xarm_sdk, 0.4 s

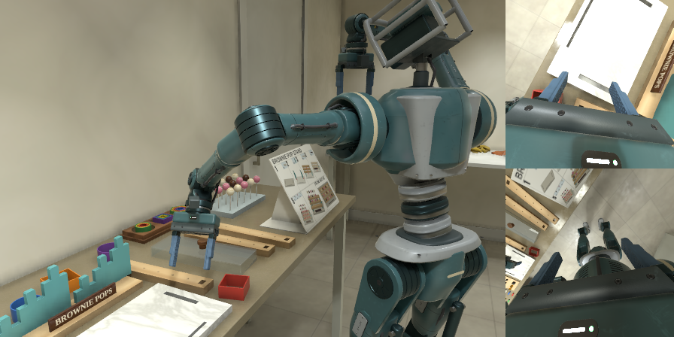R 288 3 501, 0 0 -100, 0 -100 0, 110. L 121 631 108, -41 33 -85, 63 78 0, 77. Base. Camera -716 860 527, 88 -42 -21, -44 -90 -2
right.set_servo_cartesian([288.4, 2.6, 501.2, -180.0, 0.0, 0.0])
right.set_gripper_position(850)
left.set_servo_cartesian([121.1, 631.1, 108.3, 180.0, -31.8, 141.2])
left.set_gripper_position(596)
base.move(0.0, 0.0, 0.0)

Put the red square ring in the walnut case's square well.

right.set_servo_cartesian([288.4, 2.3, 501.3, -180.0, 0.0, 0.0])
left.set_servo_cartesian([119.3, 552.3, 103.6, 179.8, -31.9, 141.6])
base.move(0.0, -0.1, 0.0)
